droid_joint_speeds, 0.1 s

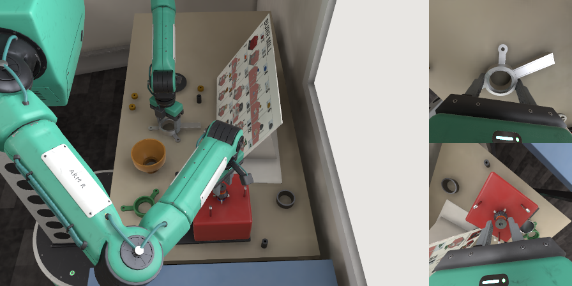R joints 60 48 -85 110 -115 81 108, 501 -220 930, 0 -1 -100, -71 -71 1, 36. L joints 49 38 -108 112 -140 67 -36, 328 144 763, -1 -1 -100, 81 -59 0, 68. Torso joints 782. Base. Camera 457 -802 1887, 2 61 -79, 100 -3 0

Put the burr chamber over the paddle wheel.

[0.00, 0.00, 0.00, 0.00, 0.00, 0.00, 0.00, 0.67, 0.00, 0.00, 0.00, 0.00, 0.00, 0.00, 0.00, 0.46, 0.000, 0.000, 0.000, 0.00]
